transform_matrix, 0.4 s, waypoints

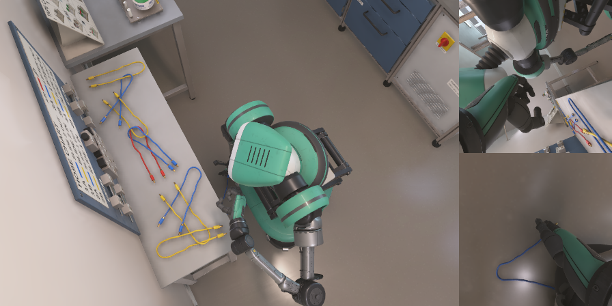R 269 -232 90, 48 62 -63, -20 -62 -76, 30, tips 55 104 74, 27 144 96, 4 153 102, -17 145 97, -40 123 85. L 385 17 910, 35 -89 -30, 93 37 0, 14, tips 18 -26 106, 17 -68 108, 6 -43 74, -10 -40 66, -21 -39 60. Base. Camera 497 348 2209, -15 -33 -93, -88 47 -2
right matrix: 0.857 -0.197 0.476 0.269 -0.485 -0.621 0.616 -0.232 0.174 -0.759 -0.628 0.090; gripper: 0.030; thumb: 0.055 0.104 0.074; index: 0.027 0.144 0.096; middle: 0.004 0.153 0.102; ring: -0.017 0.145 0.097; little: -0.040 0.123 0.085
left matrix: -0.113 0.928 0.354 0.385 0.276 0.371 -0.886 0.017 -0.954 -0.002 -0.298 0.910; gripper: 0.014; thumb: 0.018 -0.026 0.106; index: 0.017 -0.068 0.108; middle: 0.006 -0.043 0.074; ring: -0.010 -0.040 0.066; little: -0.021 -0.039 0.060
base: 0.000 0.000 0.000

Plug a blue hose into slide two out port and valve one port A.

right matrix: 0.857 -0.198 0.476 0.269 -0.485 -0.622 0.615 -0.232 0.174 -0.758 -0.629 0.083; index: 0.027 0.143 0.097; middle: 0.004 0.154 0.102; little: -0.039 0.122 0.086
left little: -0.021 -0.039 0.059
